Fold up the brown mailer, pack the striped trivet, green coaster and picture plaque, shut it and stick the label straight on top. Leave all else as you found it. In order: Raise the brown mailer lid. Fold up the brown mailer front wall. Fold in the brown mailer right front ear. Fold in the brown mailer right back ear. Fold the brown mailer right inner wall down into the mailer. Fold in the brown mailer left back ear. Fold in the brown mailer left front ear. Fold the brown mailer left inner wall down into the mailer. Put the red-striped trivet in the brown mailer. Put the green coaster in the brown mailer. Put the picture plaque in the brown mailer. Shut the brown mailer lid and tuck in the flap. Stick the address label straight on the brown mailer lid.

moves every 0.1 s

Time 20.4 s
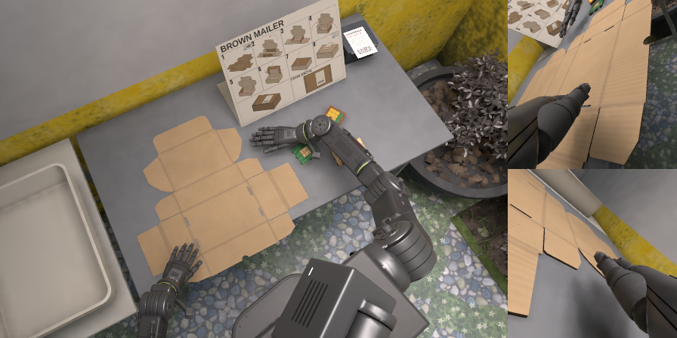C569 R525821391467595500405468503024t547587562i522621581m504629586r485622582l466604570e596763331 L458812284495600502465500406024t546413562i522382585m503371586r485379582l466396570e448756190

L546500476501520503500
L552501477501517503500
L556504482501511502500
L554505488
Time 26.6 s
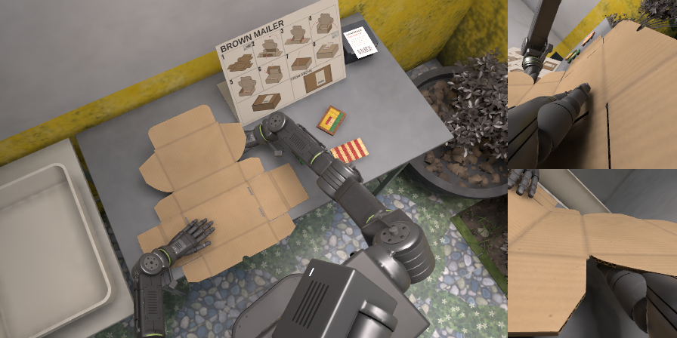C569 R493820385468594493407467482024t547587563i522621582m504629586r485622582l466604570e564756338 L461828310518597518430526433028t546413562i522377579m504367581r485376579l466396570e452766222

R505480489501498499500 Lm499505505
R510470480501497498500 L502507497i501504503m499505505r500506506
R514466472500497498500 Li501506505m499508508r500506507
R517470466500497498500 Li500505505m499510510
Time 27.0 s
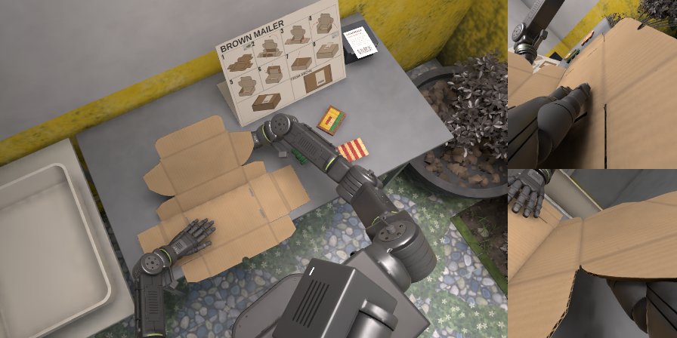C569 R496812379470595494407470479024t546587563i522621582m504629586r485622582l466604570e577761335 L461828310518597518430525433028t546413562i523377577m504367579r485375578l466396570e452766221

R519476462500498498500 Li500505506m499511511r500508509
R521483459500499498500 Lm499509510r500507508
R522490457500500498500e545503487 Li500505507m499509511r500507508
R522497458500501498500t503499499 Lr500508509
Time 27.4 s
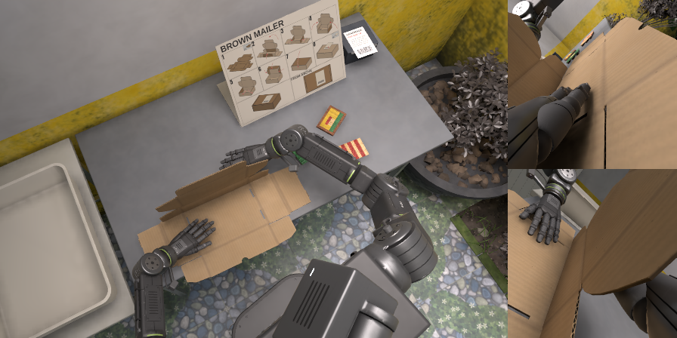C569 R504805364474596495406473479023t544588563i522621582m504629586r485622582l466604570e594764330 L461828310518597518430525433028t546413562i523377578m504368580r485376579l466396570e452766221

R521503460500502498500t504499499 Li500506507m499510512
R520507462501502498500 Li500506507m498512513r500508509
R518509465502502499500t506498500 Li500506508r500509510
R516511468505501499500t506498500 Li500506508r500510510
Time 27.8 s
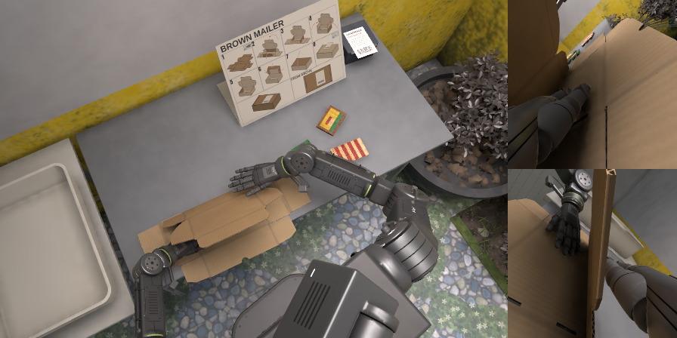C569 R511808350476597497405476481024t545588562i522621582m504629586r485622582l466604570e607764324 L461828310518597519430526434027t546413562i523378579m504369582r485377580l466396570e452766222

R514512471510501500500t504498500 Li500507508m498512513
R512511473515501500500t504498500 Lm498512513r500510510
R511511475518501500500
R508510480517500500500t506498501
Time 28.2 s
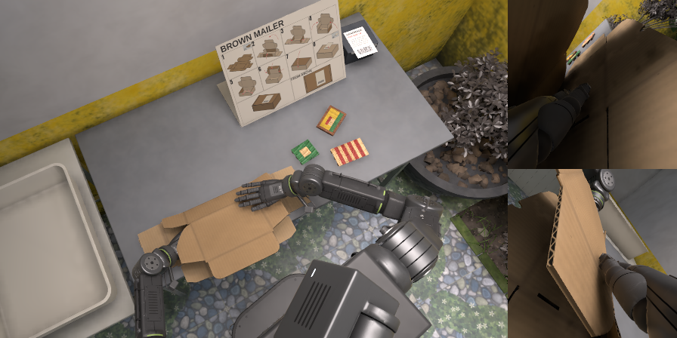C569 R515811343476596512404479480022t541589561i522621582m504629586r485622582l466604570e615764317 L461827310518597519430526434026t546413562i523379580m504369583r485378581l466396570e452766222

R504507488t507497502 Li499507507m498512512
Rt507497502i500497503 Lm498513513
R500502499502499499500t508495502i501497503 Lr500509510
Rt509495502i502498501 Lm498514513
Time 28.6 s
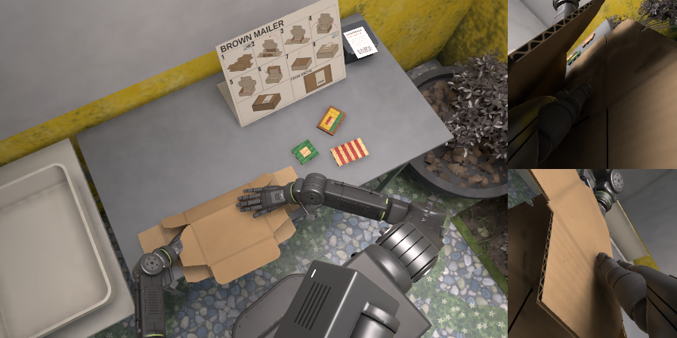C569 R516812340475595520405480478023t544588562i521620582m504629586r485622582l466604570e617765313 L462827310518596519430526434026t546413562i522379581m504369584r485378582l466396570e452766222

Ri502501499 Li500507508r500509509
Ri502501499 Lm498514514r500513511
Rt508496502i502500499 Lm499514514r500512511
R499500504498500499500i501499500 Lm499515514r500509508
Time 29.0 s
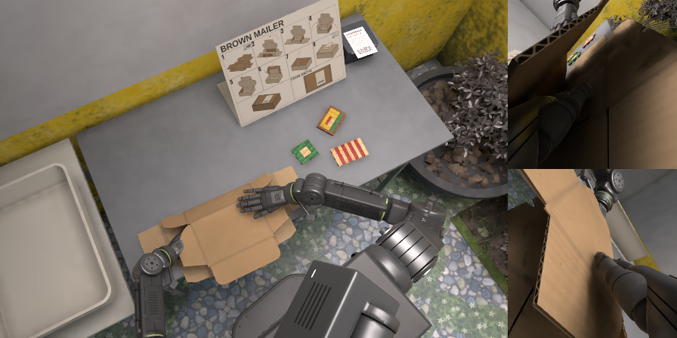C569 R516812340475595520405480478025t547587562i523621581m504629586r485622582l466604570e617765313 L462827310518596519430527434026t546413562i523379581m504370584r485379582l466396570e452766222

R496494512492501499500 Li500506506
R492488522486501499500i499500500
R487483532483501500500t502497502i499500501
R483482538485500500500t501498501 Li500507506
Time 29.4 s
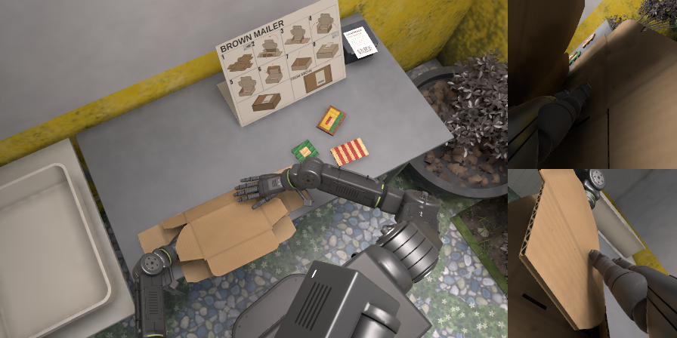C569 R514808347476597504404477483028t552584563i523621581m504629586r485622582l466604570e614763320 L462827310518596519430527434025t546413562i523380582m504370585r485379582l466396570e452766222

R479484542489499501500t499500501
R478488545494498502500t498501500 Lm498515514
R477493546497498502500t496502500 Li499508507m498516514
R476498546498498502500t497501499 L499504496i499507507
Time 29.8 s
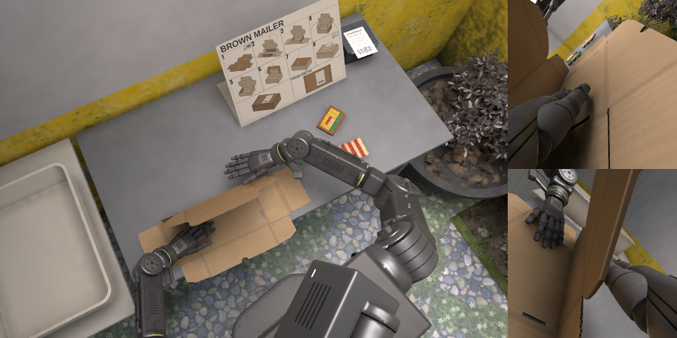C569 R506804363474596495405473483026t550585563i522620582m504629586r485622582l466604570e601762329 L462827310518596519430527434025t546413562i522381582m504371585r485379583l466396570e452766222

R476502546499498502500t498501499 L499492496495501504500r500508508
R489501541t498502499 L496481495494501503500
R517497531498500499500 L490474491493498502500i500505505m499514511r500504505
R544493523497502496500 L482472485491494500500i500498499m500510508r500498498
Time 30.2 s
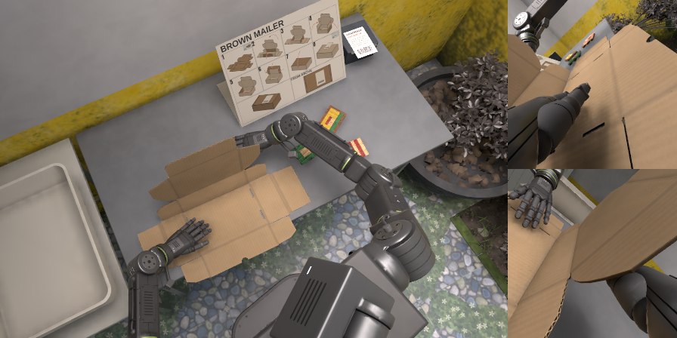C569 R503805376473596492406472481025t548587563i522620582m504629586r485622582l466604570e590760335 L460822309517597515429522433015t546413562i522387588m502383596r485386590l466396570e449764219

R559490519496503495500 L475476480489489499500i501495495m501499500r500494493
R562490516495504495500 L470483478488486497500i501494494m501491493r500494493
R561490513494504494500 L466488477488484497500m501490492r500495495
R561491506492504493500 L464489477488484497500i500497497m501492492
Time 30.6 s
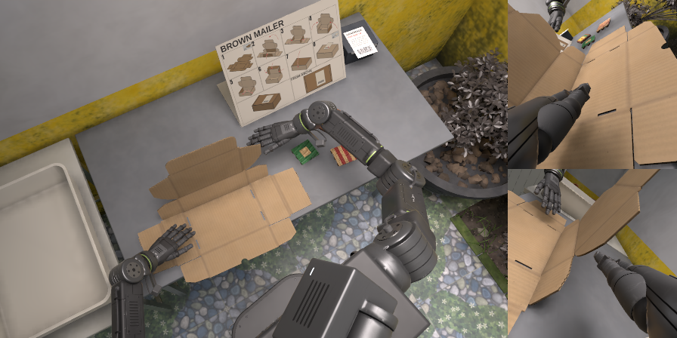C569 R528801382479597487403477488024t547587562i522620582m504629586r485622582l466604570e603756336 L448814301518598503443513419022t547413563i523380582m503377592r485378582l466396570e444759213

R560490496490505491500 L464489476488484497500i500499499m501493493
R556489483488506490500 L470490480488484496500
R550488468486507489500 L480490490489483494500m500497497
R540489457485508489500 L489491500490483493500
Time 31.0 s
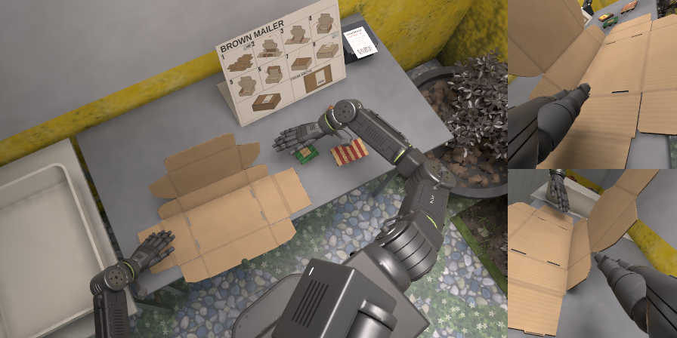C569 R547797375489596474401488498024t547587562i522620582m504629586r485622582l466604570e619749333 L438811295524597493462503408025t546413562i523380581m504371586r485378582l466396570e440754209

R530490448484509489500 L493491505490483493500
R518492444483509489500 L495491507490484493500e494495509
R505494442483509489500 L495492507490484492500
R490496443483510489500 L494492508490483492500
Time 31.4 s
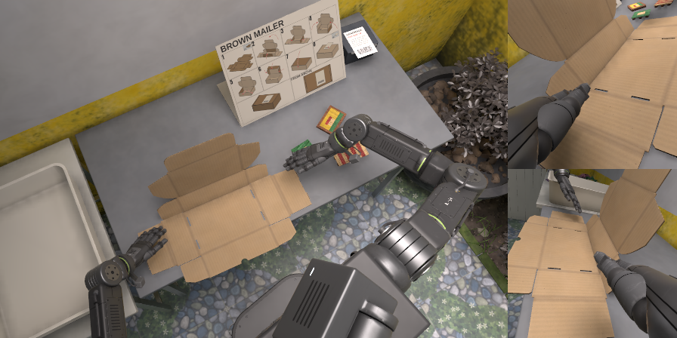C569 R553794355497590457401502511024t547587562i522620582m504629586r485622582l466604570e632740328 L437808297535593487482493402025t546413562i523380581m504371586r485378582l466396570e438752211

R475498447484510488500 L494492509490483492500
R462500453486510489500 L493491514491483492500
R452501460488509490500 L491492521491484491500
R446503466489509492500 L489494530492485491500
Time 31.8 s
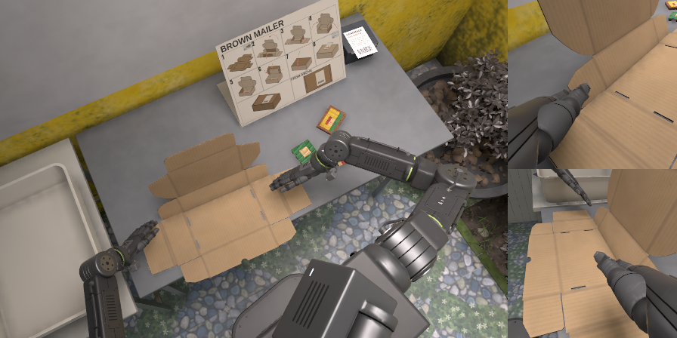C569 R539794339503581442404519521024t547587562i522620582m504629586r485622582l466604570e629744329 L434805303548586484501482402025t546413562i523380581m504371586r485378582l466396570e437752217

R443505470490508493500 L488496541494488492500
R442507472492508493500 L490500546496493494500
R442510473493507493500e449529505 L495505546497498495500
R444514476494506495500e449522506 L502511542497502496500
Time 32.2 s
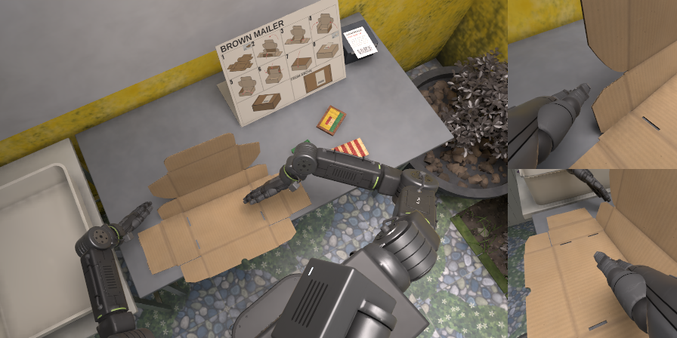C569 R518797329505574433409531527024t547587562i522620582m504629586r485622582l466604570e612756331 L431805319557580483507475403025t546413562i523380581m504371586r485378582l466396570e439751236

R449522481496504497500e452520502 L509517538496506497500
R458528486 L512516529497507498500
R472531491 L510510516498505500500
R485530494
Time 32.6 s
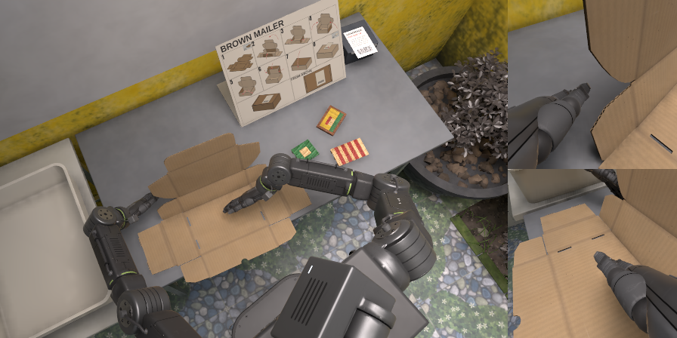C569 R504806325505572430410534528024t547587562i522620582m504629586r485622582l466604570e597763331 L434810329559578476500471404025t546413562i523380581m504371586r485378582l466396570e446745259

R494528496
R499522498
R501515499r497500499
Rr496499501l498498502
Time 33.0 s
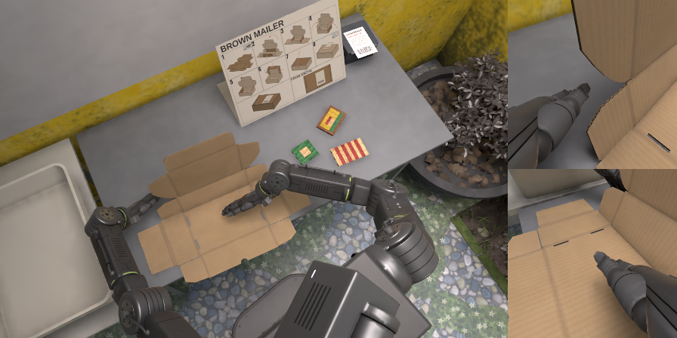C569 R504812325502574433409530530024t547587562i522620582m504629585r492624578l470606569e595765328 L435810328558578477500472404025t546413562i523380581m504371586r485378582l466396570e447745259

Rm499500501r494498503l497498502
Rr493497503l497498502
Rr492497504l495497503
Rm498500500r490497503l494496503
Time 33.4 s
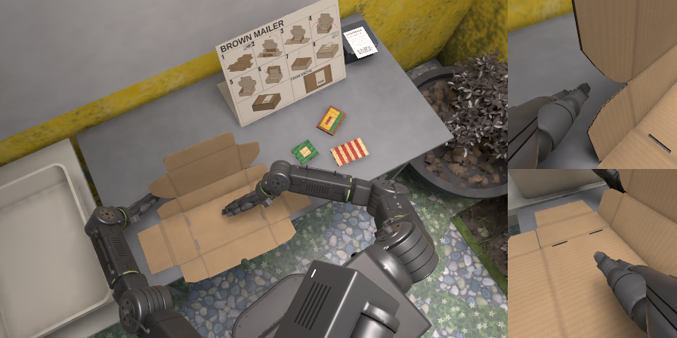C569 R503812325501575434409528530024t547587562i522620582m505629586r493623580l470605569e596765328 L435810328558578477500472404025t546413562i523380581m504371586r485378582l466396570e447745260

Rr490497504l494496504
Rr489496504l493496503 L498500500
Rm499501499r488496504l494497503
Rm499500499r488496504l494496503
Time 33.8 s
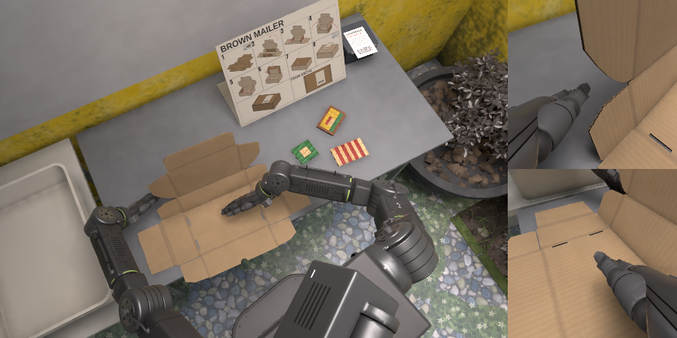C569 R503812325501575434409528530025t547587562i522620582m503629586r491622581l469604570e596765328 L434810328558578477500472404025t546413562i523380581m504371586r485378582l466396570e447744260

Rm500502497r487496504l494494505
Rm500500499r487495505l493496504
Rm501500500r486495505l493495504
Rr486495504l492495504 L499500499500501500500
Rr485495504 L500500488501505501500
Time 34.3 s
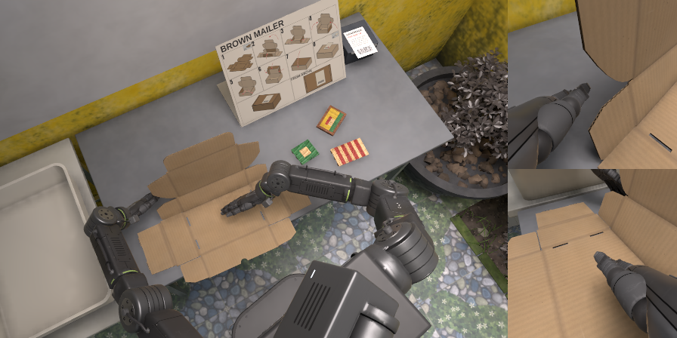C569 R503812325501575434408527530025t547587562i522620582m504629585r490622582l468603571e596765328 L434810328557578476499472404025t546413562i523380581m504371586r485378582l466396570e447744261

Rr485495504l493494505 L501499474502509502500
Rr484495504l493494505 L506497464503512503500e480518446
Rl492495504 L512494460504513503500e478510442
Rr483495503 L519493463505515502500e480502447
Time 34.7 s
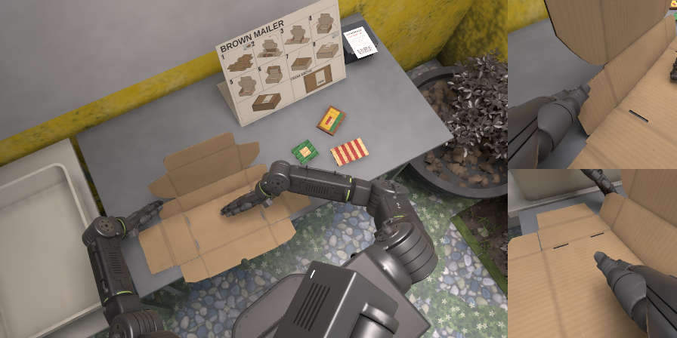C569 R503812325501576435408526529025t547587562i522620582m504629585r488622582l466603571e596765328 L435809318551582473488475404025t546413562i523380581m504371586r485378582l466396570e441749244

Rr483495503 L522494467506517502500e486500456
Rr483495503l494495504 L522496478507519503500
Rr482495503 L521497489509519504500
Rl495495505 L523498503510518504500
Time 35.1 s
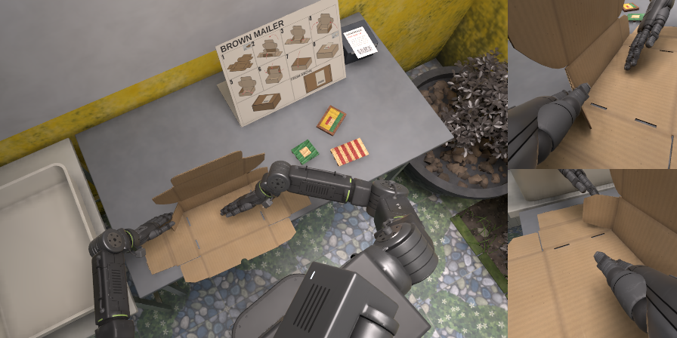C569 R503811325501576435408526529025t547587562i522620582m504629585r487622582l465603571e596765328 L442807308540586470469483407025t546413562i520379581m504371586r485378582l466396570e437750232

Rr482495502 L527500512511515505500
Rr482494503 L531502520510509506500i504500500
Rr482495502l496495504 L533504523509504507500
Rl496495505 L525504519506501505500i501500500m502499499
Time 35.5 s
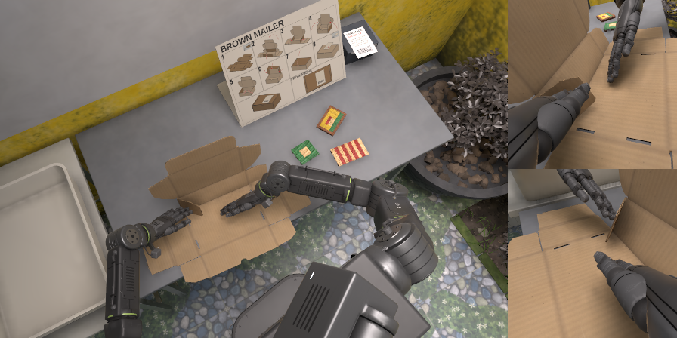C569 R503811325501576435408526529025t547587562i522620582m504629585r486621583l465603572e596765328 L452808314530592477458491410024t546413562i524380581m503372587r485378582l466396570e439752233

Rr482495501l496495504 L511502509503500502500i499500500
Rr482495501l496497503 L490499495498499497500m501499499
Rr482495501l497497503 L472497482493498494500
Rr482495500 L460497475490495493500m500499499
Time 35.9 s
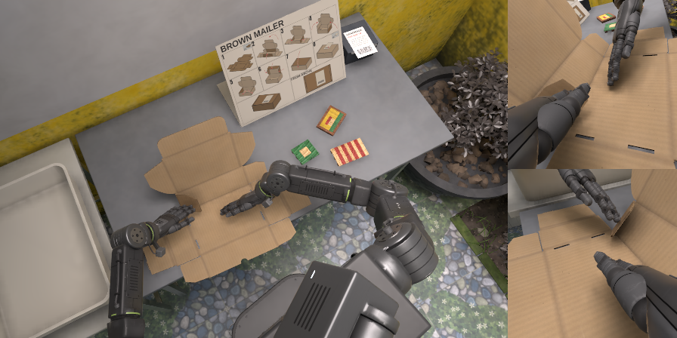C569 R503811325501576435408526529025t547587562i522620582m504629585r486621583l465602573e595765328 L451808313532592477458491410025t546413562i523380581m505371586r485378582l466396570e439752233

Rr482495500 L457498474489491494500e488485493
Rr481495500 L467500470497494498500m499500500e488488477
Rr481496499l498497502 L482503465508500504500e490493457
Rr481496498 L495505460516505508500
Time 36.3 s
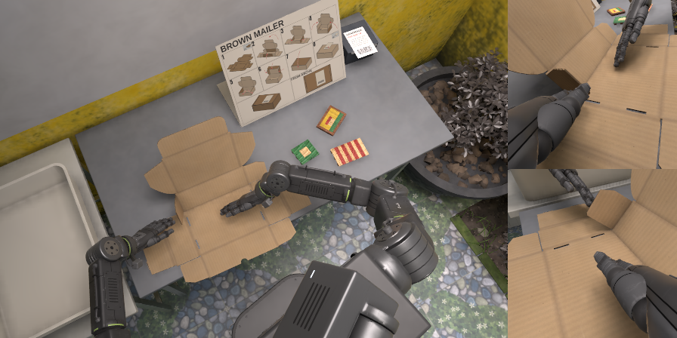C569 R503811325501576435408526529025t547587562i522620582m504629585r486621583l465602573e596765328 L439808302536590475464489407025t546413562i523380581m504371585r485378582l466396570e435748225

Rr481497497l498498502 L502506458519506510500
Rr480497496l498498501 L511507458519505510500
Rr480497496l498498501 L521509458519503511500
Rr481495501l498498501 L534511459518501512500
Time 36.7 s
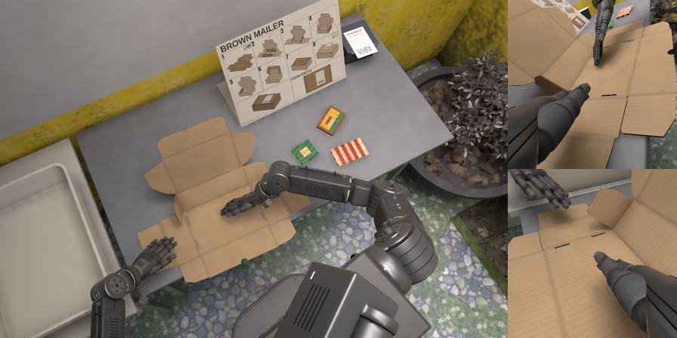C569 R503812325501576435408527529025t547587562i522620582m504629585r484624577l466603572e596765328 L442810288523597496459506409025t546413562i523380581m504371585r485378582l466396570e436747202

Rl498498501 L544513460518500513500
Rr484494504l498498500 L552513462516498513500
Rr484493505l498499500 L556513465514496512500
Rr485493505l498499499 L560511470513495509500
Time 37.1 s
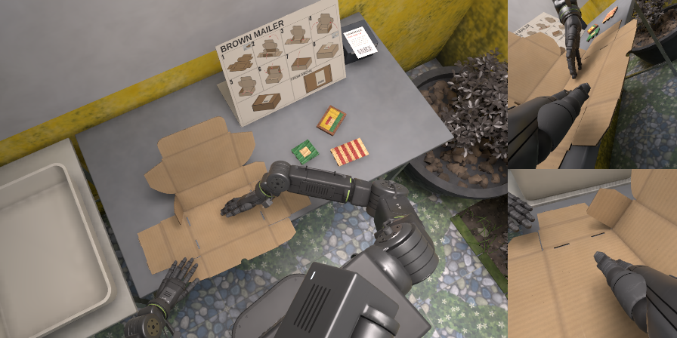C569 R503812325501576435408527529025t547587562i522620582m504629585r483624576l466603573e595765328 L455815275508599514458516410025t546413562i523380581m503371585r485378582l466396570e440741183

Rr485493506l498500498 L562509474511495507500
Rr485492507l498501497 L561508477509493506500
Rr486492507l498501496 L556510479505491506500
Rr486491508l498502496 L546517483503490505500
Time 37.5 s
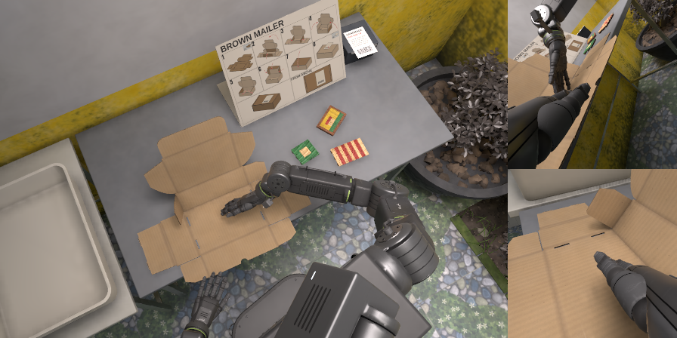C569 R503812325501576434408527529025t547587562i522620582m504629585r483625576l466604571e596765328 L479818265496596528465525410025t546413562i523380581m503371585r485378582l466396570e460749168

Rr487490509l499502495 L536525489501491503500
Rl499499499 L524532498500493502500
Rr487489510l499499500 L513535505500495501500
Rr487489511l500499503 L503530514500497500500
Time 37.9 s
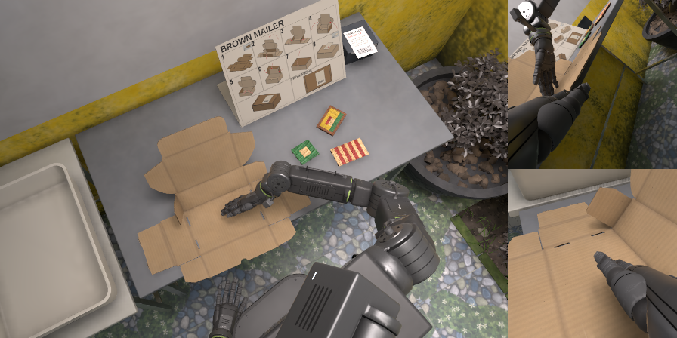C569 R503812325501575434408527529025t547587562i522620582m504629585r484626576l465604568e596765328 L489828263490595529473526407025t546413562i523380581m503371585r485378582l466396570e481757165

Rr487488511l501499503 L495522522500498500500
Rr487487512l501499503 L490515528500498500500
Rr487488511l501497504 L489512529499497500500
Rr487488511 L492508521
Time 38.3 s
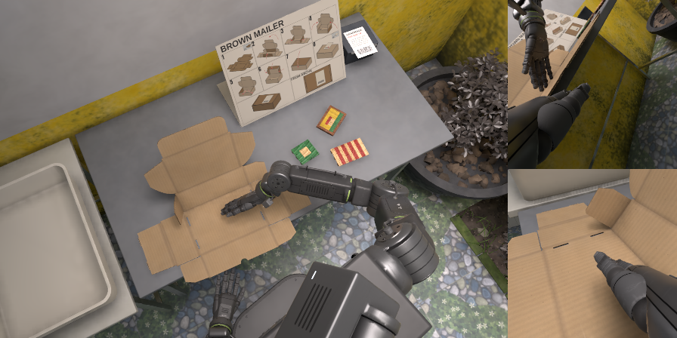C569 R503812325501575434408527530025t547587562i522620582m504629585r485625578l466604570e596765328 L487835271489595529476526406025t546413562i523380581m503371585r485378582l466396570e482764173

Rr487487512l500498502
Rr487486512
Rr487486512l499498502
Rr487486513l499499502
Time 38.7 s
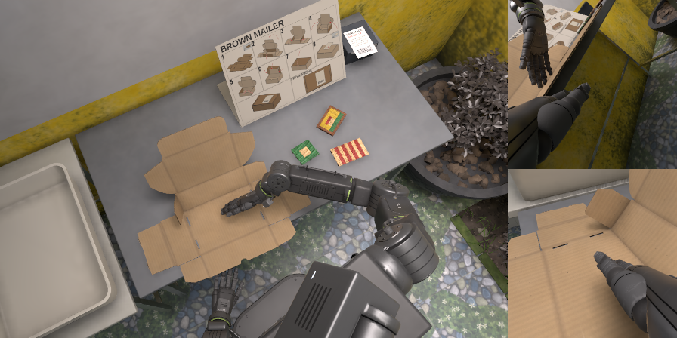C569 R503812325500576434408526530025t547587562i522620582m504629585r485624578l467603571e596765328 L486836274489595528477525406025t546413562i523380581m503371585r485378582l466396570e482766175

Rr488484514 L499500501
Rr488483514
hold
Rr488483514l499499501 L499501501
hold
